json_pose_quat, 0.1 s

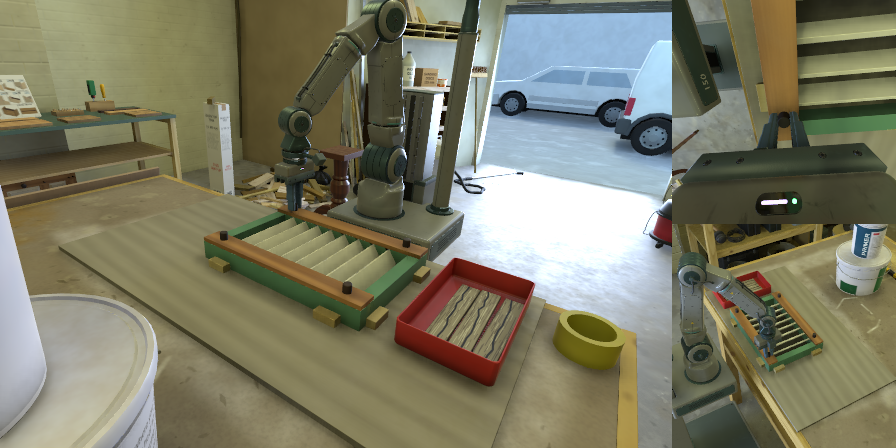R 338 -115 82, 0 0 -100, 100 0 0, 16. Base. Camera 1097 546 463, -76 -52 -40, -58 81 4
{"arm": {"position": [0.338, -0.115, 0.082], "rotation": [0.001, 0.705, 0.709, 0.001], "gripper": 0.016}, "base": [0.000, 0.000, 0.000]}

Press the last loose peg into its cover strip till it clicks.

{"arm": {"gripper": 0.038}}
